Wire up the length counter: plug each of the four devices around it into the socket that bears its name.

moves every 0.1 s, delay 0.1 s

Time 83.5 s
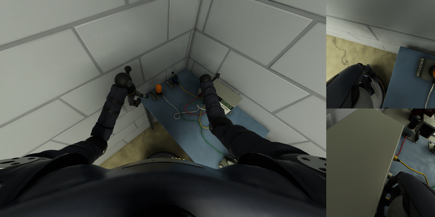C562 R583675361500595531558525423003t517534606i518559608m506545563r490543556l478542551e564613287 L470643341568573510573432500038t515489613i515417615m507456574r490460566l479461559e427622268 E500562

Rt502509496i502489494
hold
R503500502500501500500t503517491i504483489m500499501r500499501
R504499504t505526482i506475480l501500501
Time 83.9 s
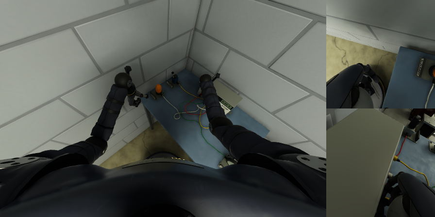C562 R583675361500595531558525423003t517534606i519559607m506545563r490543556l478542551e564613287 L470643341568573510573432500038t515489613i515417615m507456574r490460566l479461559e427622268 E500562

R506498506500502501500t506529479i507473477m500500501
R507498507500503501500t506530479i507472477r500501500
R508498508501504501500t506528480m500501499r500501499l500500499
R509498509501504501500i507470476
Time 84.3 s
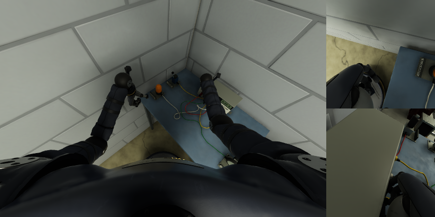C562 R584675362500595531555526421000t515536604i518559607m506545564r490543557l479542552e564611290 L470643341568573510573432500038t515489613i515417615m507456574r490460566l479461559e428622268 E500562

R510497510501503501500t508526481i508469475
R510497510500503501500
R510496509t508526480i508469476
hold
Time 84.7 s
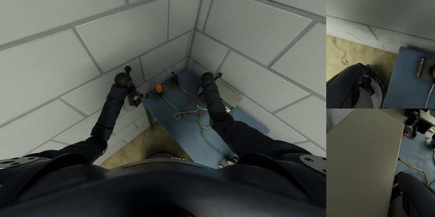C562 R585675364500595530550526418000t514538604i518561607m506545563r490543556l478542551e564609293 L470643341568573510573432500038t515489613i515417615m507456574r490460566l479461559e428622268 E500562

R510496508
hold
hold
R507497504501497498500
R504498501501494498500
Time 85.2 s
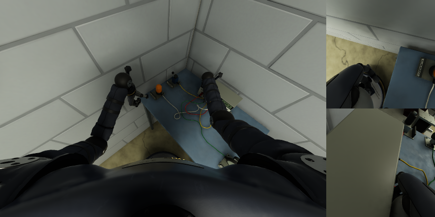C562 R585675364500595531550526417000t512539604i518561608m506545563r490543556l478542551e565608293 L471643341568573510573432500038t515489613i515417615m507456574r490460566l479461559e428622268 E500562

R501499497501492498500
R499499495500492498500
R499499495
hold
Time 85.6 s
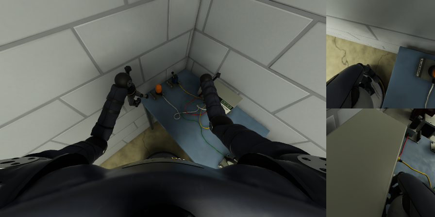C562 R583675362500595532559525423000t515538604i518561608m506545563r490543556l478542551e563612288 L470643340568573510573432500038t515489613i515417615m507456574r490460566l479461559e427622268 E500562

hold
R500500498t505521486i506475483
R501500499t502508496i502490496
R501499499t500499500i500500501
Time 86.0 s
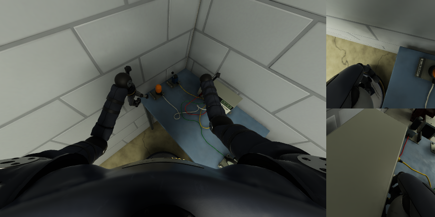C562 R584675362500595531559525423000t515538604i518561608m506545563r490543556l478542551e564612288 L470643340568573510573432500038t515489613i515417615m507456574r490460566l479461559e427622268 E500562

R502499501t500498500i499502500
R502500502t500498500i499503499
R502500502t501497501i500504499
R501497500t501497500
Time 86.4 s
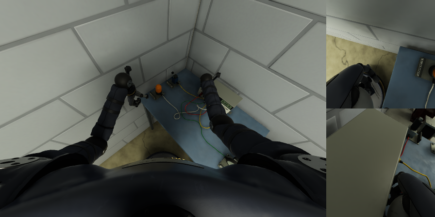C562 R584675363500595531559525423005t515534605i518564608m506545563r490543556l478542551e564611289 L470643341568573510573432500038t515489613i515417615m507456574r490460566l479461559e427622268 E500562

R499493497i500501500
R496488493500499500500t501497500m500499505r500498503l500498504
R495484491m500498507r500497504l500499503e505508487
R497488494501499500500t501498501m500498507r500498506l501498506e512505492
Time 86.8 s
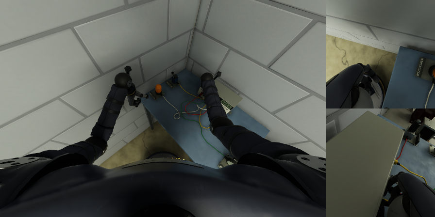C562 R583671361500595531560525424009t516531605i518565608m506544565r490542558l478540553e564613287 L470643341568573510573432500038t515489613i515417615m507456574r490460566l479461559e427622268 E500562

Rt501499501m500500506l501499504e516499497
Rm500500504l500500503e517496501
Rt501498501i500501500m500500503r500500502l500500502e518495503
R497492495500499502500t500490501i499509500r500500502
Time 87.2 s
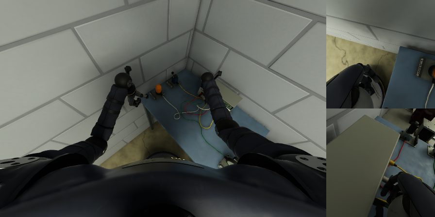C562 R583669360500595532560526424010t517529606i518565608m506543573r490540563l478539558e570613285 L470643341568573510573432500038t515489613i515417615m507456574r490460566l479461559e427622268 E500562

R492478487501496503500t498484506i497517506r500500502e514507485
R488469480502493505500t497485507r500500502l501500501
R487467477503491506500t498491505e524507476
R484469474504489508500t499496502e548494479
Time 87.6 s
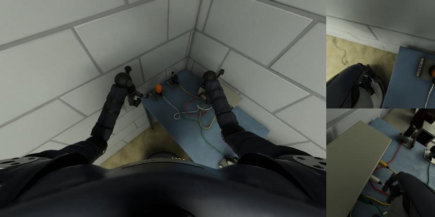C562 R579660354493594534564531429034t515513613i515582614m506543574r490540565l479539559e576615279 L470643341568573510573432500038t515489613i515417615m507456574r490460566l479461559e427622268 E500562

R481473469504487509500e556487479
R478480463503486509500e542491475
R475485461503486509500e524499471
R475488464503488509500e514504472
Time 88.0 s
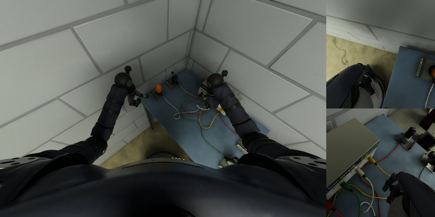C562 R569649340475590536572542445037t515511614i515582614m506543574r490540566l479539559e595613269 L470643341568573510573432500038t515489613i515417615m507456574r490460566l479461559e427622268 E500562

R479490469502490508500
R485494477502492506500
R490497486501494504500
R495498493
